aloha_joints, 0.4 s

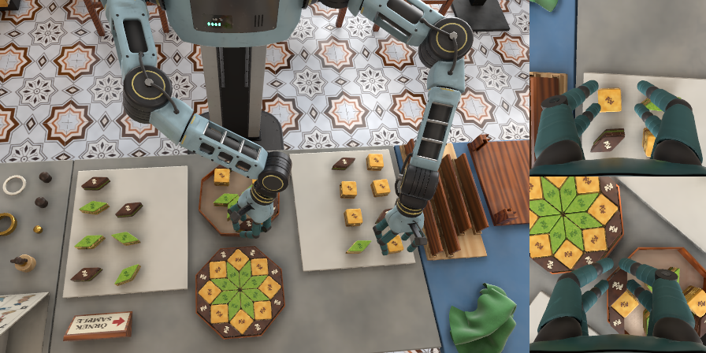R joints 81 -5 -106 61 -111 84 32, 533 5 847, 25 -30 -92, -77 -64 0, 6, tips 19 -13 128, 19 9 127, -19 20 131, -19 -21 131. L joints 85 57 -110 77 -100 45 -60, 597 391 836, 39 2 -92, 6 -100 0, 51, tips 19 33 131, 19 -33 131, -19 -33 131, -19 33 131. Torso joints 705. Base. Camera 823 -18 1808, -40 8 -91, 7 100 6
[1.478, 0.998, -1.925, 1.347, -1.740, 0.780, -1.039, 0.45, 0.019, 0.033, 0.131, 0.019, -0.033, 0.131, -0.019, -0.033, 0.131, -0.019, 0.033, 0.131, 1.416, -0.083, -1.854, 1.068, -1.942, 1.461, 0.559, 0.06, 0.019, -0.013, 0.128, 0.019, 0.009, 0.127, -0.019, 0.020, 0.131, -0.019, -0.021, 0.131, 0.705, 0.000, 0.000, 0.000]

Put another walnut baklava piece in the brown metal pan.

[1.471, 0.986, -1.920, 1.295, -1.731, 0.783, -1.033, 0.45, 0.019, 0.034, 0.131, 0.019, -0.034, 0.131, -0.019, -0.033, 0.131, -0.019, 0.033, 0.131, 1.409, -0.115, -1.852, 1.046, -1.942, 1.465, 0.567, 0.05, 0.019, -0.013, 0.128, 0.019, 0.009, 0.127, -0.019, 0.009, 0.127, -0.019, -0.009, 0.127, 0.705, 0.000, 0.000, 0.000]
